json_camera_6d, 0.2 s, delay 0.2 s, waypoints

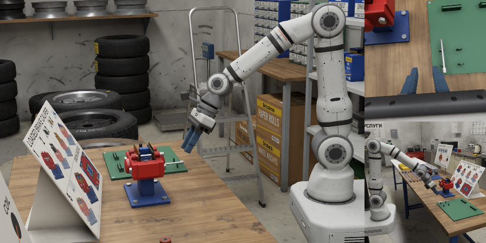R 15 82 1622, -47 88 10, -26 -25 93, 28. Base. Camera 589, -3 -96 -26
{"arm": {"position": [0.015, 0.082, 1.622], "rotation": [-0.846, -0.410, -0.342, -0.257, -0.248, 0.934], "gripper": 0.028}, "base": [0.000, 0.000, 0.000]}

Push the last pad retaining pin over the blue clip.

{"arm": {"position": [0.021, 0.095, 1.667], "rotation": [-0.848, -0.412, -0.332, -0.246, -0.250, 0.937], "gripper": 0.028}, "base": [0.000, 0.000, 0.000]}
